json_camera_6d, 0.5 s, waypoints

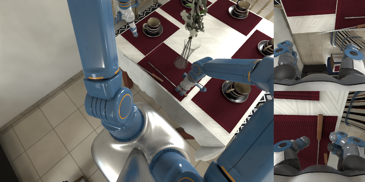R 284 -25 737, 0 36 93, -74 63 -25, 41, tips 0 -33 108, 15 31 109, -15 31 109. L -57 -362 692, 0 36 93, 68 68 -26, 115, tips 0 72 116, 15 -71 117, -15 -71 117. Camera 755, 0 -36 -93
{"right": {"position": [0.284, -0.025, 0.737], "rotation": [0.674, 0.688, -0.268, -0.738, 0.627, -0.247], "gripper": 0.041, "thumb": [0.000, -0.033, 0.108], "index": [0.015, 0.031, 0.109], "middle": [-0.015, 0.031, 0.109]}, "left": {"position": [-0.057, -0.362, 0.692], "rotation": [0.729, -0.638, 0.248, 0.685, 0.679, -0.264], "gripper": 0.115, "thumb": [0.000, 0.072, 0.116], "index": [0.015, -0.071, 0.117], "middle": [-0.015, -0.071, 0.117]}}

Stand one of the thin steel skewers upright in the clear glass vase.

{"right": {"position": [0.282, -0.008, 0.780], "rotation": [0.668, 0.694, -0.269, -0.744, 0.626, -0.234], "gripper": 0.028, "thumb": [0.000, -0.025, 0.108], "index": [0.015, 0.023, 0.110], "middle": [-0.015, 0.023, 0.110]}, "left": {"position": [-0.057, -0.362, 0.692], "rotation": [0.729, -0.638, 0.248, 0.684, 0.679, -0.264], "gripper": 0.115, "thumb": [0.000, 0.072, 0.116], "index": [0.015, -0.071, 0.117], "middle": [-0.015, -0.071, 0.117]}}
